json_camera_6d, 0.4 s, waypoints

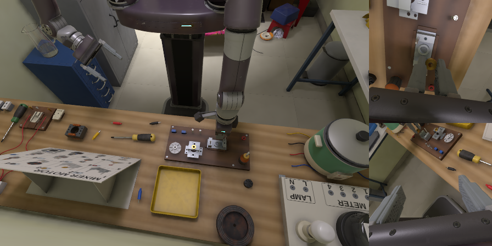R -282 -212 702, 76 58 29, -61 79 2, 94. L 138 40 714, 4 50 87, 13 -86 49, 19. Base. Camera 738, -4 -50 -87
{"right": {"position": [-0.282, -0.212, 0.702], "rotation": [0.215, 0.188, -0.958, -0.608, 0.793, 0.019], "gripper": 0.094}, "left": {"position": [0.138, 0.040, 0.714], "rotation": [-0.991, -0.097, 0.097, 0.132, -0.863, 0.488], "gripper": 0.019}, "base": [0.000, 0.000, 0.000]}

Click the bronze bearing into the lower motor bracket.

{"right": {"position": [-0.281, -0.211, 0.702], "rotation": [0.216, 0.187, -0.958, -0.609, 0.793, 0.017], "gripper": 0.094}, "left": {"position": [0.136, 0.071, 0.739], "rotation": [-0.990, -0.109, 0.094, 0.142, -0.859, 0.493], "gripper": 0.000}, "base": [0.000, 0.000, 0.000]}
